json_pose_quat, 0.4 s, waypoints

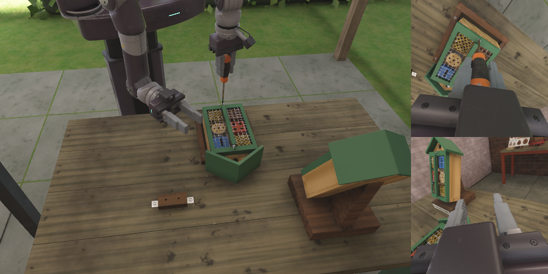R 505 -70 219, 96 26 -4, 26 -97 0, 46. L 358 136 234, -1 1 -100, 1 100 1, 27. Base. Camera 1026 -342 763, -60 36 -71, 52 86 0
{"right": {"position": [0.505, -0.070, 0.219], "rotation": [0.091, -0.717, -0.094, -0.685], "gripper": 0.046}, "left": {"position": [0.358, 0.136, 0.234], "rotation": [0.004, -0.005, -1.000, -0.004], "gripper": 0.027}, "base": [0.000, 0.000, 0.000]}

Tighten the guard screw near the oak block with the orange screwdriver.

{"right": {"position": [0.506, -0.070, 0.219], "rotation": [0.093, -0.716, -0.097, -0.685]}, "left": {"position": [0.357, 0.138, 0.235], "rotation": [0.004, 0.003, -1.000, 0.001], "gripper": 0.016}, "base": [0.001, 0.000, 0.000]}
